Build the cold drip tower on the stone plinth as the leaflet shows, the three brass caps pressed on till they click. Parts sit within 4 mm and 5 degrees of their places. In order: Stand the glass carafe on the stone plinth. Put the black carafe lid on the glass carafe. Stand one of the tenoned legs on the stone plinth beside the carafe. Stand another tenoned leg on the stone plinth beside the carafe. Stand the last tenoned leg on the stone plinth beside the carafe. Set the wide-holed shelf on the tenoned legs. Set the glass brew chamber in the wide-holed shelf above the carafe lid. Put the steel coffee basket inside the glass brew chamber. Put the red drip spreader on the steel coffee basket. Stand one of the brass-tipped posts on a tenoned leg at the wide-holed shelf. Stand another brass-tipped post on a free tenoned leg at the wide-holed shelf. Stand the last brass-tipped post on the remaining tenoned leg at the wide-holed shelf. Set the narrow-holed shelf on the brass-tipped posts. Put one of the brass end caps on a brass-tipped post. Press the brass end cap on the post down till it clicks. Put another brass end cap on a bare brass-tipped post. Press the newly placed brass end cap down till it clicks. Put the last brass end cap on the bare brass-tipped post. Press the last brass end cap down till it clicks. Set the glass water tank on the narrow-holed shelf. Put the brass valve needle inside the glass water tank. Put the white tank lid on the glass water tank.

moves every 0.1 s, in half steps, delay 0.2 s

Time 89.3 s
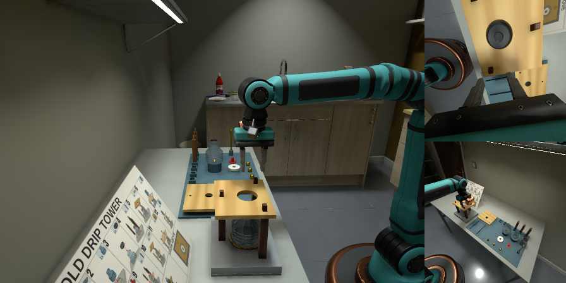C520 R529588436500600499400500497049

R474510641502494500500
R473510641502492500500
R471512642502492500500
R472512642502492500500
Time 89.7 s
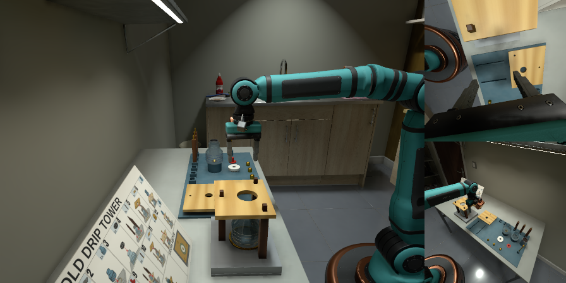C520 R524590459500600498400500493080

R472512642502492502500
R472512640502492502500
R473512640502492500500
R473512640502492500500
